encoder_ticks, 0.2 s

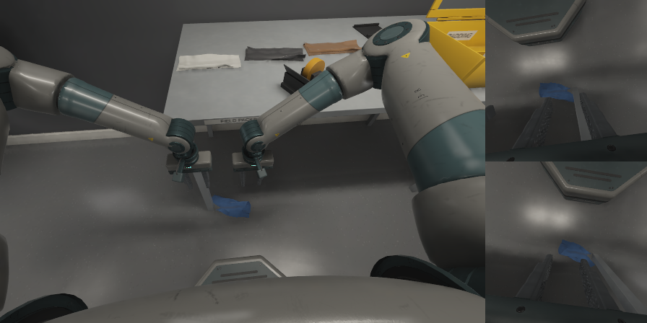R joints 95 19 -127 115 -103 56 -81, 479 -75 612, 0 0 -100, 0 100 0, 50. L joints 97 26 -126 121 -103 59 -84, 471 119 642, 0 0 -100, 0 100 0, 51. Torso joints 537. Base. Head -6 54. Camera 128 -7 1252, 58 -6 -82, -10 -100 0
3126,2259,601,3356,880,2687,1126,50,3154,2348,616,3426,880,2717,1096,51,537,0,0,2048,1984,2667

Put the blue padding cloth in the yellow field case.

3123,2257,597,3353,876,2684,1128,50,3150,2346,612,3423,876,2713,1097,51,511,0,0,2048,1983,2667
